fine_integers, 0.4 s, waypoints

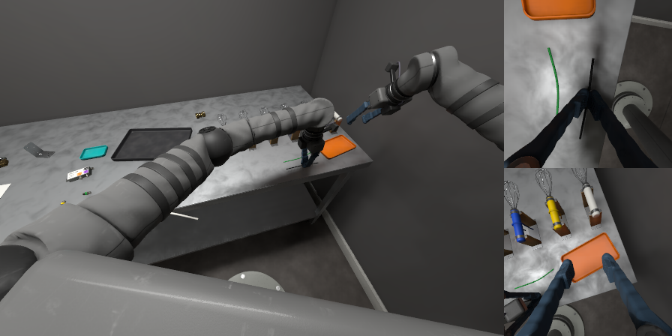R 702 -302 186, 47 13 -87, 26 -96 0, 48. L 586 -139 27, 4 -10 -99, -92 -40 0, 0. Camera 95 12 571, 62 10 -78, 16 -99 0
70188,-30156,18646,-29525,-3954,-7681,4773,58606,-13877,2739,25772,-16854,1376,0

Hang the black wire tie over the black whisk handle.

70180,-30141,18658,-29528,-3955,-7684,4773,61488,-7958,8585,25811,-16792,1399,84
